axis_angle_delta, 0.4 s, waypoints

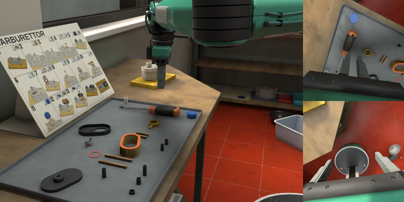R 487 -116 259, 0 0 -100, 0 -100 0, 110. L 475 403 117, 1 0 -100, -49 87 0, 17. Base. Camera -62 1171 404, 56 -75 -34, -80 -60 1

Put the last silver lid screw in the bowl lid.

right position: 0.0 0.0 0.0
left position: -10.2 12.2 -2.8; rotation: 0.00 0.02 1.00 26.0
base: 0.0 0.0 0.0
